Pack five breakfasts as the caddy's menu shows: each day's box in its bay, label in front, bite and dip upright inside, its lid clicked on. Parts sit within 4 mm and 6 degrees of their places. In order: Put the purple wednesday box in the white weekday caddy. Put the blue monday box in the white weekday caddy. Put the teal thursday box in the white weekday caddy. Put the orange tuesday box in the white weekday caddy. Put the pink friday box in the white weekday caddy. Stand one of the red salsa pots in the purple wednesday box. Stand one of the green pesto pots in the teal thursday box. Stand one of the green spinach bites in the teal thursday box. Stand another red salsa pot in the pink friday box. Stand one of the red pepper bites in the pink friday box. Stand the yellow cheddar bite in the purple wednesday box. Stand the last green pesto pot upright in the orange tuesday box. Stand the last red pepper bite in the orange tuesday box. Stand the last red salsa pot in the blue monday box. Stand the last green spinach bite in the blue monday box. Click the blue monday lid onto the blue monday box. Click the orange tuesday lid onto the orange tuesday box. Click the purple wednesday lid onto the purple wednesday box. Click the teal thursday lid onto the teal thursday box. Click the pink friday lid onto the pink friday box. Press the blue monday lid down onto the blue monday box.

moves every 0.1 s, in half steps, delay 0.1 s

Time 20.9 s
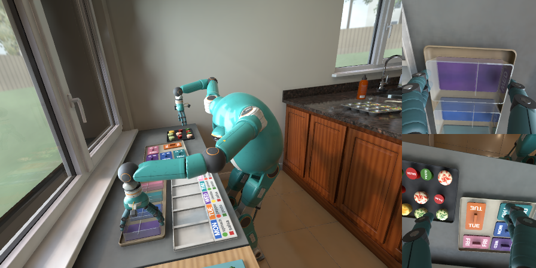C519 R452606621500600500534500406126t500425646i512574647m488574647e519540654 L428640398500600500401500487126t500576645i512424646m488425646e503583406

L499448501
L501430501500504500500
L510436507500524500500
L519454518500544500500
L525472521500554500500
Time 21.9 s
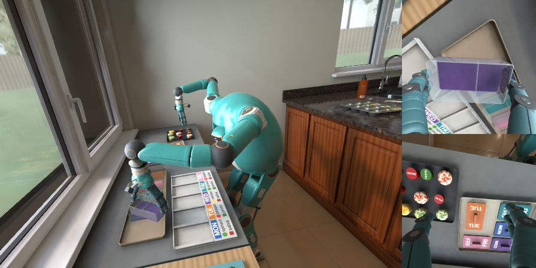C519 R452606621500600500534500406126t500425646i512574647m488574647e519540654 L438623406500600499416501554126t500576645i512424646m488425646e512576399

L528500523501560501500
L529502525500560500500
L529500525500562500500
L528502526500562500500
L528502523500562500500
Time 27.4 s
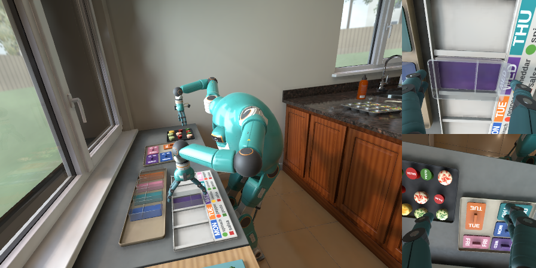C519 R452606621500600500534500406126t500425646i512574647m488574647e519540654 L472638435500600498599501514126t500584641i512418642m488418642e531579390

L494432497
L466434490503500500500
L432446482503500500500
L405468476503498500500
L389490472501498499500
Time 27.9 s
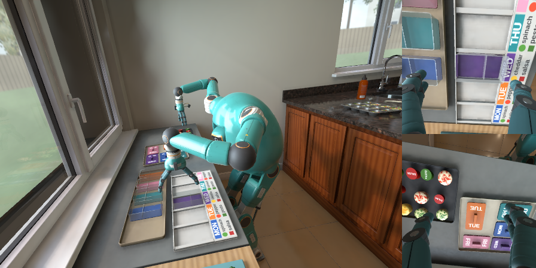C519 R452606621500600500534500406126t500425646i512574647m488574647e519540654 L458623431500600500599500514126t500584641i512418642m488418642e522575393

L383502469
L385504471
L399504473
L419504478499498501500
L446504485
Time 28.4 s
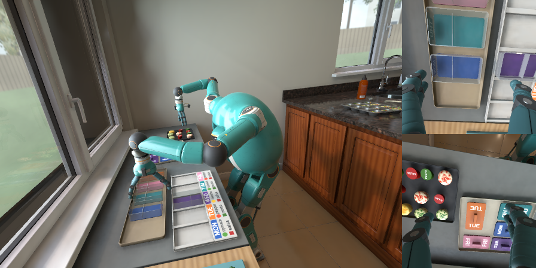C519 R452606621500600500534500406126t500425646i512574647m488574647e519540654 L429623424500600501599500515126t500584641i512418642m488418642e501576406

L469502492499500501500
L484500496
L493500499
L497502497
hold
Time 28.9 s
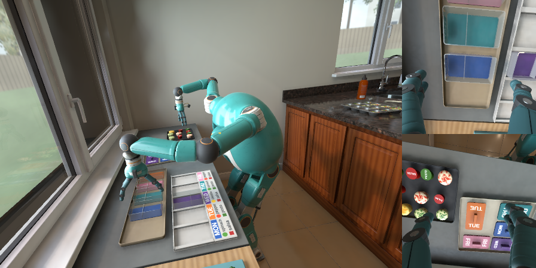C519 R452606621500600500534500406126t500425646i512574647m488574647e519540654 L425623422500600500599500515126t500584641i512418642m488418642e498575410

hold
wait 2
L501514501
L501530501
L501548501499502499500
L500558503
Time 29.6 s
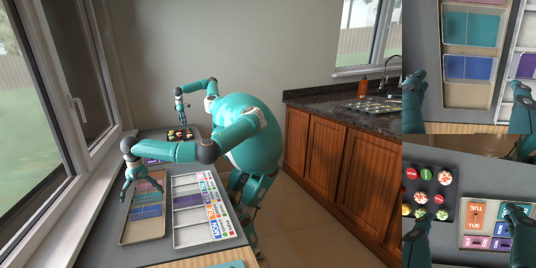C519 R452606621500600500534500406126t500425646i512574647m488574647e519540654 L425627423500600500599500515126t500584641i512418642m488418642e498578410

L500554503500502500500
L500540500
L501532499
L500526500
L500514500
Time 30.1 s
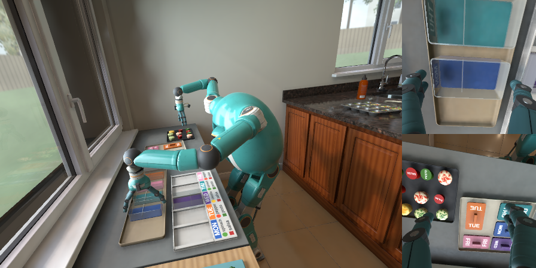C519 R452606621500600500534500406126t500425646i512574647m488574647e519540654 L425639423500600500599500514126t500584641i512418642m488418642e498583410

hold
L500500500
Lt500490505i500510505m500510505
Lt500486505i500513505m500513505
Li500513504m500513504
Lt500501500i500503501m500499500
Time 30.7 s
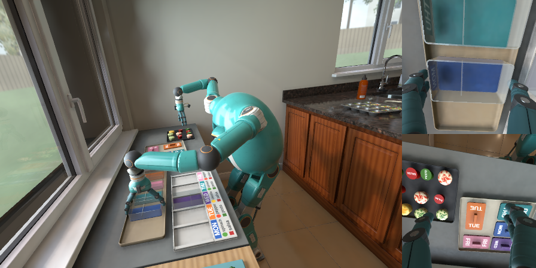C519 R452606621500600500534500406126t500425646i512574647m488574647e519540654 L425641423500600500599500514126t500576644i512425645m488425645e498583410

Lt500501500i500498500m500499500
Lt500496502i500500501m500502501
Lt500492503i500504502m500506502
Lt500493503
Lt500488505i500511504m500511504
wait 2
Li500509503m500509503
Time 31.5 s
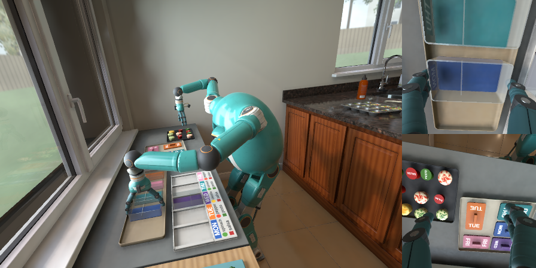C519 R452606621500600500534500406126t500425646i512574647m488574647e519540654 L425640423500600500599500514126t500577644i512426646m488426646e498583411

hold
L500496500
L500484500
L500460500
L500434500
L507430493500486500500
L522446485500462500500
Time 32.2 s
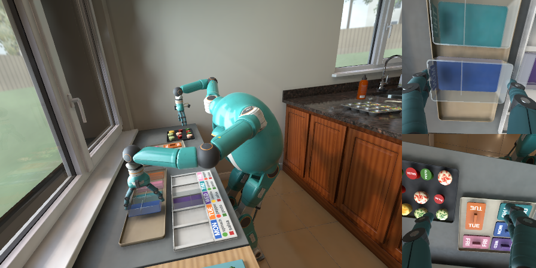C519 R452606621500600500534500406126t500425646i512574647m488574647e519540654 L425630423500600500599500515126t500577644i512426646m488426646e499578409

L532466478500444500500
L536482476501438499500
L538492475500438497500
L538496475499438499500
L536498476500438500500
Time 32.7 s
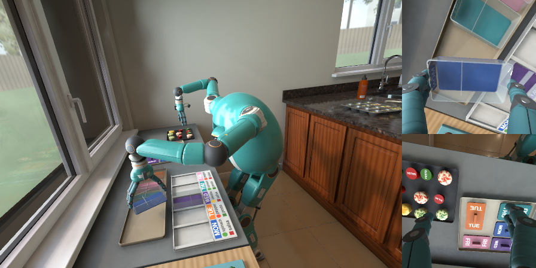C519 R452606621500600500534500406126t500425646i512574647m488574647e519540654 L434624417500600500577500563126t500577644i512426646m488426646e508576401

L536498476500438500500
L538500475500436500500
L538502475500436500500
L536502476501438499500
L536502476501438499500
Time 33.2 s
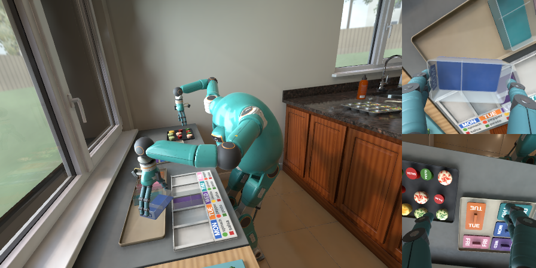C519 R452606621500600500534500406126t500425646i512574647m488574647e519540654 L444624410500600500528500596126t500577644i512426646m488426646e518576395

L538500475499438499500
L538500475499438499500
L536500476500438500500
L538502475500438500500i500507502
L538502475500438500500
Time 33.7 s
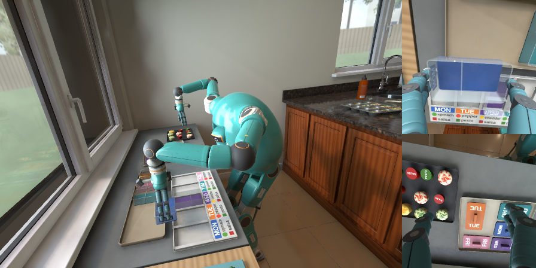C519 R452606621500600500534500406126t500425646i512574647m488574647e519540654 L455624404500600500470500595126t500577644i512426646m488426646e529574391

L536502476500436500500
L536500476500436500500
L536500476500438500500
L538500475501438499500
L539502476500438497500
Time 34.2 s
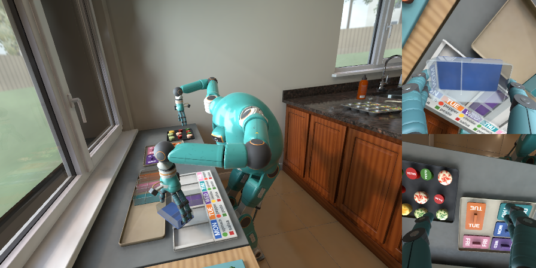C519 R452606621500600500534500406126t500425646i512574647m488574647e519540654 L465625397500600500421500561126t500577645i512426646m488426646e540571388

L539502476499438499500
L536502476500438500500
L536506476500438500500
L536510476500438500500
L529512481500450500500
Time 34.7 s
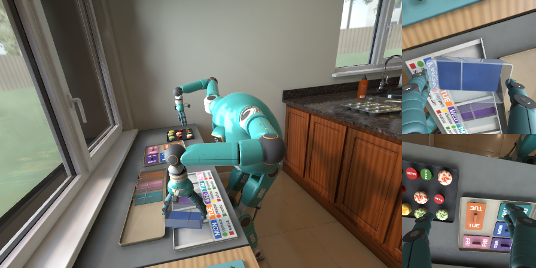C519 R452606621500600500534500406126t500425646i512574647m488574647e519540654 L475626390500600500400500507126t500577645i512426646m488426646e551566387

L519514488500470500500
L508512494500486500500
L503508497500494500500
L501504499500496500500
hold
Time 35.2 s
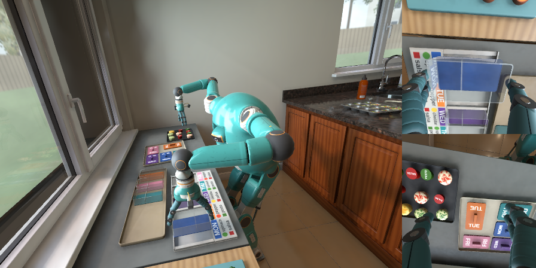C519 R452606621500600500534500406126t500425646i512574647m488574647e519540654 L479629388500600500401500485126t500577645i512426646m488426646e553565386

hold
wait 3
L500508500
L499518501e497498500
L499532501
L499538501
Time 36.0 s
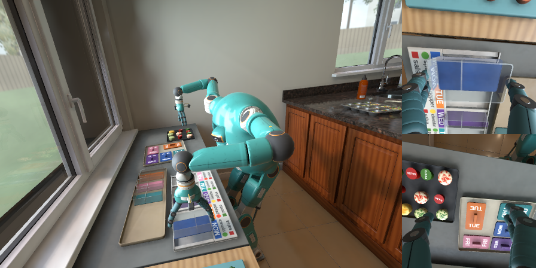C519 R452606621500600500534500406126t500425646i512574647m488574647e519540654 L479632388500600500401500484126t500577645i512426646m488426646e553566386

L501538501
L500528500
L500520500
L500516500500502503500
hold
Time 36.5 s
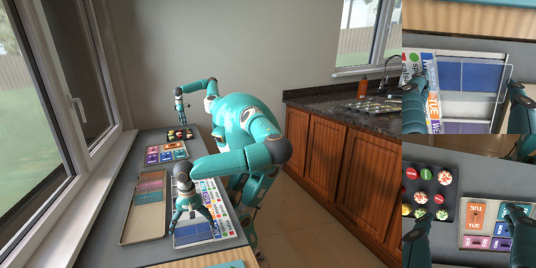C519 R452606621500600500534500406126t500425646i512574647m488574647e519540654 L479640388500600500401500484126t500577645i512426646m488426646e552569386

L500500500500500500500
hold
hold
Lt500491504i500506503m500507503
Lt500497501i500502501m500502501
Lt500501500i500499500m500499500
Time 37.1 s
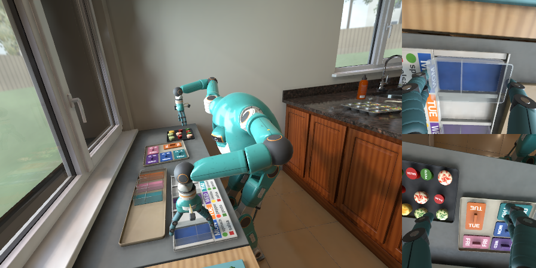C519 R452606621500600500534500406126t500425646i512574647m488574647e519540654 L479641388499600500401499485126t500577645i512425646m488425646e552569386

Lt500502499i500498500m500498500
Lt500503498i500497499m500497499
Lt500504497i500496498m500496498
Lt500506496i500494496m500494496
Lt500503498i500495497m500496497
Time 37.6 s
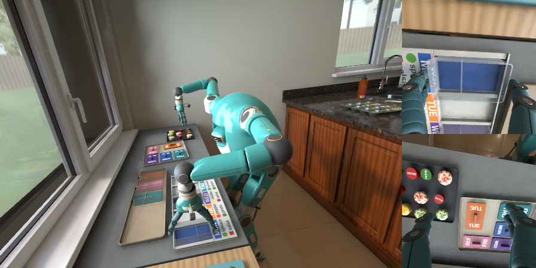C519 R452606621500600500534500406126t500425646i512574647m488574647e519540654 L479641388499600500401499485126t500582641i512420644m488420644e552569386

Li500497498
hold
hold
hold
Li500501500
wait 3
L500488500
L500472500
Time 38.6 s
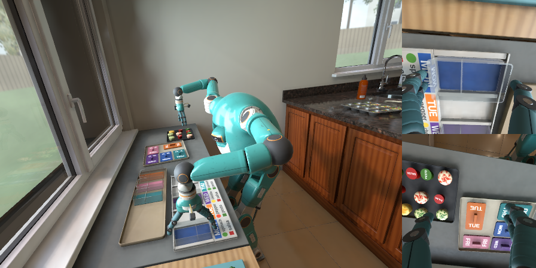C519 R452606621500600500534500406126t500425646i512574647m488574647e519540654 L479640388499600501401499485126t500583641i512419642m488418642e552569386

L499446501
L493428507i500499500
L468432533500500497500
L439454561
L419476580
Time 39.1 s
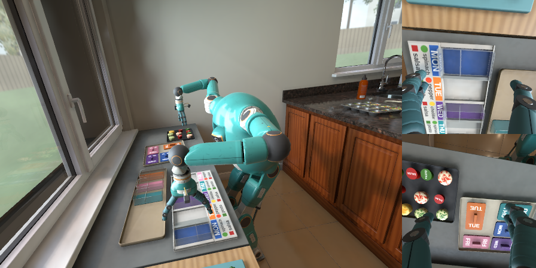C519 R452606621500600500534500406126t500425646i512574647m488574647e519540654 L472624395500600500401500485126t500583641i512417642m488418642e546567387

L412492590
L409500596
L408502595
L406502596501500501500
L406502596
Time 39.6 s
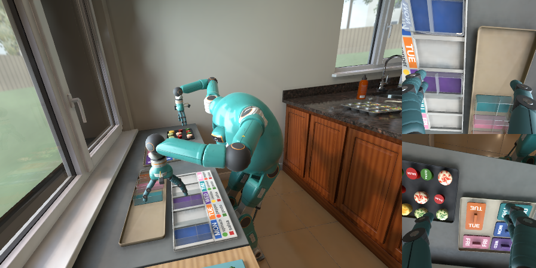C519 R452606621500600500534500406126t500425646i512574647m488574647e519540654 L447623421500600500401500485126t500583641i512417642m488418642e516577396

L409502596
L412500593500500500500
L423500581
L437502567
L459502544
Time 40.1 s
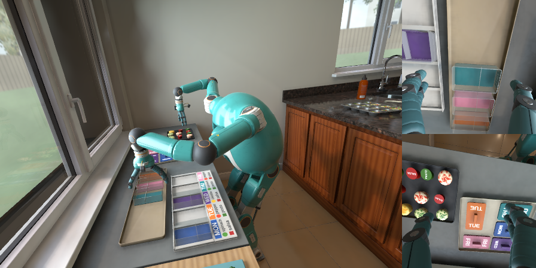C519 R452606621500600500534500406126t500425646i512574647m488574647e519540654 L425623444501600500401501485126t500583641i512417642m488418642e492578416

L477500525
L489500512
L495500506
hold
hold
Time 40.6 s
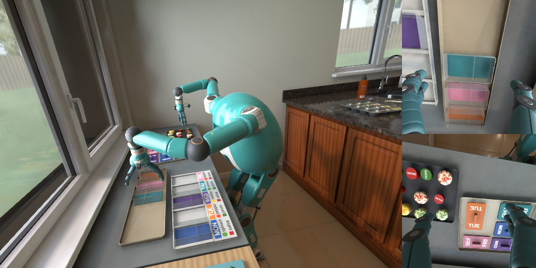C519 R452606621500600500534500406126t500425646i512574647m488574647e519540654 L421623447500600500401500485126t500583641i512417642m488418642e489578419

hold
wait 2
L500514500
L500530500
L501550499501502499500
L501560499500504500500
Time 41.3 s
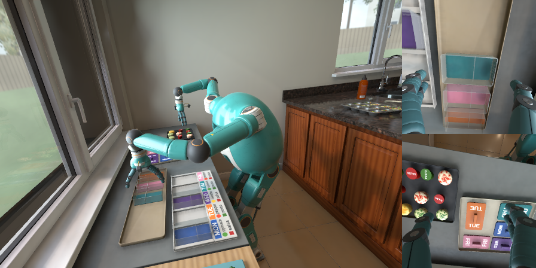C519 R452606621500600500534500406126t500425646i512574647m488574647e519540654 L421629447500600500401500486126t500583641i512417642m488418642e490581419

L500556500
L500540500500502500500
L500532500
L500526500
L500516500
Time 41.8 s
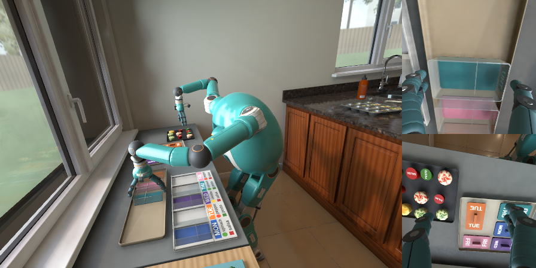C519 R452606621500600500534500406126t500425646i512574647m488574647e519540654 L421641447500600500401500487126t500583641i512417642m488418642e490586420

hold
hold
Lt500496503i500505503m500503502
Lt500488505i500513505m500511505
Lt500488505m500511505
Lt500490502i500511502m500510503
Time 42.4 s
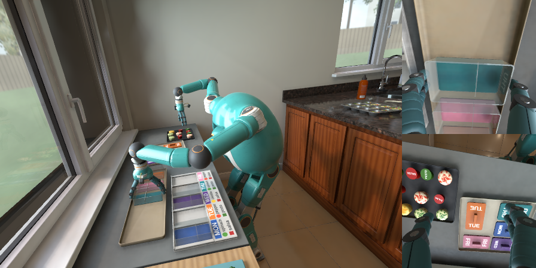C519 R452606621500600500534500406126t500425646i512574647m488574647e519540654 L421641447500600500401500487126t500576644i512425645m488424645e491586420

Lt500504499i500505502m500497499
Lt500500501i500507503m500499500
Lt500495503i500508504m500501501
Lt500490504m500505502
Lt500487505i500510502m500507503
Lt500487505i500512502m500507503
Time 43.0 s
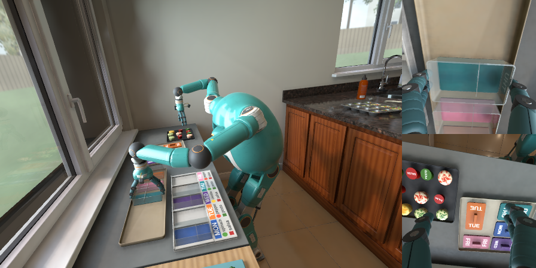C519 R452606621500600500534500406126t500425646i512574647m488574647e519540654 L421641447500600500401500487126t500578644i512427645m488425646e491586420

hold
Lt500489505m500507503
hold
L501498499
L500490500
L500474500
L500448500
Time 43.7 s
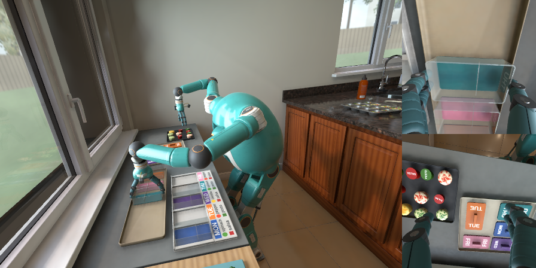C519 R452606621500600500534500406126t500425646i512574647m488574647e519540654 L421639447500600500401500487126t500578644i512427645m488425646e491585420

L501430501500504500500
L511438503500524500500
L523458505500546500500
L530476506500558500500
L531486508501562501500
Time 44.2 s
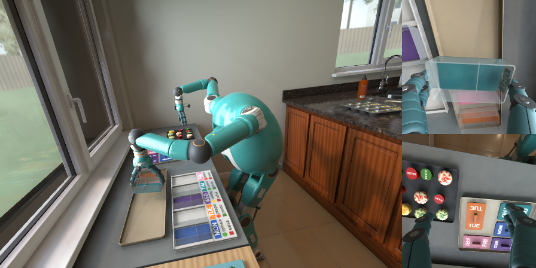C519 R452606621500600500534500406126t500425646i512574647m488574647e519540654 L426625448500600500401500517126t500578644i512427645m488425646e492578416

L531492508501562501500
L531494508500560500500i500512503m500506502
L531498508500560500500
L530498506500562500500
L531498508500562500500
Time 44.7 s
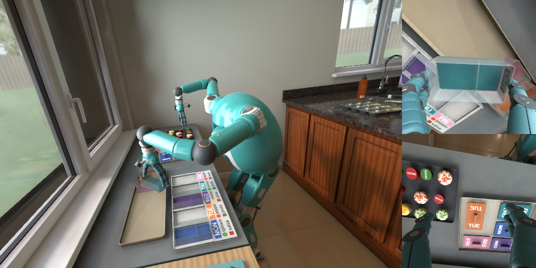C519 R452606621500600500534500406126t500425646i512574647m488574647e519540654 L435624450500600500427500569126t500578644i512427644m488426646e497578411

L531500508500560500500
L531502508500560500500
L531500508500562500500
L531500508501562501500
L530500509501562501500
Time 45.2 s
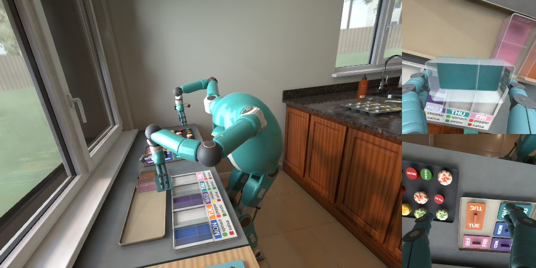C519 R452606621500600500534500406126t500425646i512574647m488574647e519540654 L444625452500600500478500597126t500578644i512427644m488426646e501578406

L530500506500562500500
L531500508500560500500
L531500508500560500500t500488504i500513504m500505502
L531500508500562500500
L530500506500562500500
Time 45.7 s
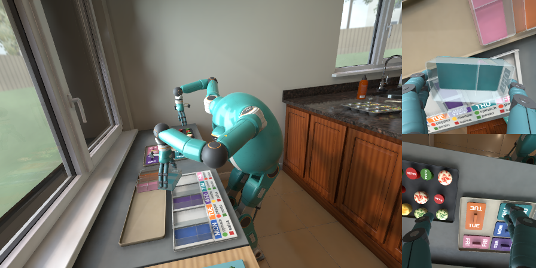C519 R452606621500600500534500406126t500425646i512574647m488574647e519540654 L452625454500600500536500593126t500578644i512427644m488425646e505577403

L531500508500562500500
L531502508500562500500
L531502508500560500500
L531502508500560500500
L531504508500562500500
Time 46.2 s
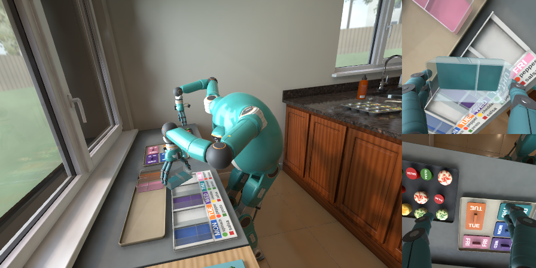C519 R452606621500600500534500406126t500425646i512574647m488574647e519540654 L461625456500600500581500558126t500578644i512427645m488425646e509577400

L531508508500562500500
L529510508500558500500
L520514505500540500500
L511514503500522500500
L504510501500510500500
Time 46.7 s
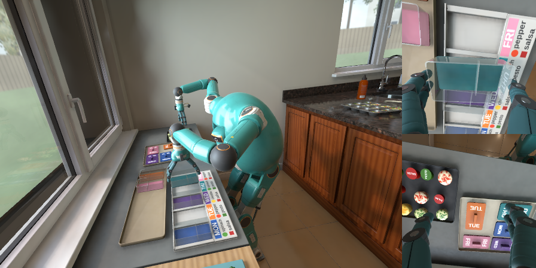C519 R452606621500600500534500406126t500425646i512574647m488574647e519540654 L468628458500600500598500518126t500578644i512427645m488425646e512578399

L503506500500504500500
hold
L500500500
hold
Li500515504m500505502
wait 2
L500508500497502500500
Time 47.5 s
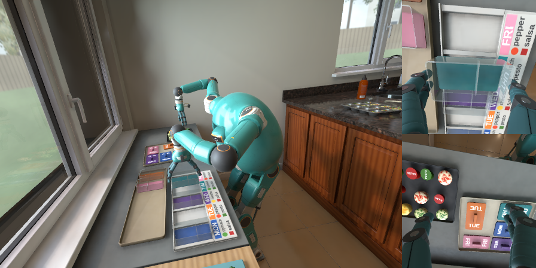C519 R452606621500600500534500406126t500425646i512574647m488574647e519540654 L468629458500600500599500516126t500578644i512427645m488425646e512579399

L500520500494502497500
L499534499493502496500
L499542499494502497500
L499538499494500497500
L500528500493500499500
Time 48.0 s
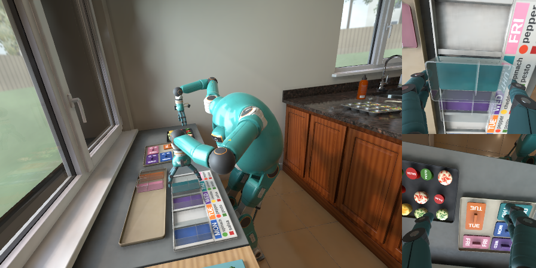C519 R452606621500600500534500406126t500425646i512574647m488574647e519540654 L468638457503600494599498515126t500578644i512427645m488425646e510583401

L500520500
L500516500
L500510500
hold
hold
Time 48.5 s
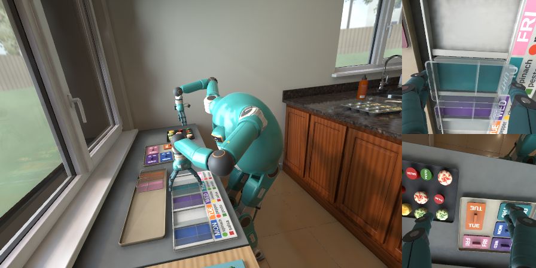C519 R452606621500600500534500406126t500425646i512574647m488574647e519540654 L468642457502600492599499514126t500578644i512427645m488425646e510585401

hold
Lt500494502i500507502m500502501
Lt500501500i500500501m500500501
Lt500501500i500498500m500499500
Lt500502499i500497500m500498499
Lt500503498i500497500m500497498
Lt500506495i500491496m500493495
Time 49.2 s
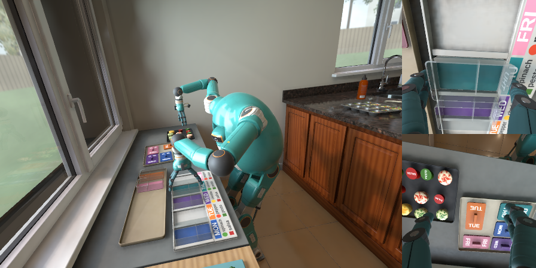C519 R452606621500600500534500406126t500425646i512574647m488574647e519540654 L468641457502600492599499514126t500580643i512424644m488423645e510585401

Lt500504497i500493497m500495497
Lt500502499i500496498
Lt500499501
Li500501500
hold
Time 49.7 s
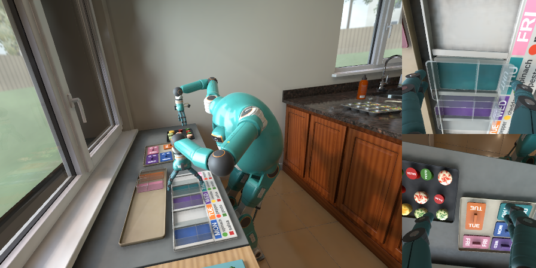C519 R452606621500600500534500406126t500425646i512574647m488574647e519540654 L467641457502600492599499514126t500584641i512417642m488418642e510585401

hold
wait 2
L500488500503500500500
L500470500506500500500
L499446499507500501500
L494428503506500503500
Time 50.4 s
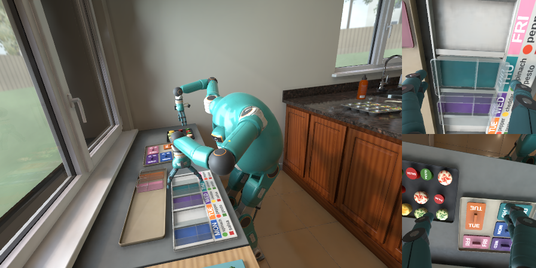C519 R452606621500600500534500406126t500425646i512574647m488574647e519540654 L467635457502600496599498515126t500583641i512418642m488418642e511581400

L470430523506500503500
L438448546507500501500
L414472565
L402490575
L396500578500500500500
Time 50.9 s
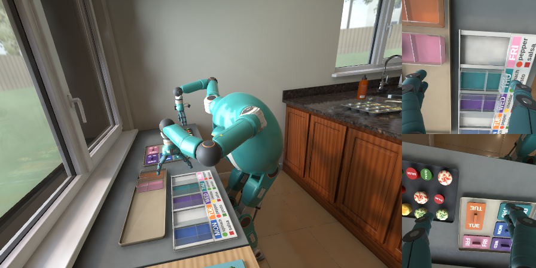C519 R452606621500600500534500406126t500425646i512574647m488574647e519540654 L450623471501600500599499514126t500583641i512418642m488418642e495577413

L396502578
L396502578500502500500
L400504576
L411504568
L427504554
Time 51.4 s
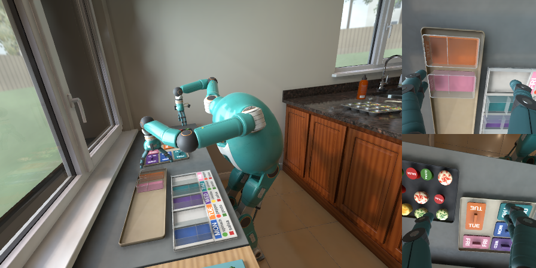C519 R452606621500600500534500406126t500425646i512574647m488574647e519540654 L422623491502600500599498514126t500583641i512418642m488418642e477574442

L452504537
L474502519
L486500506
L492502503
L496502502500500500500
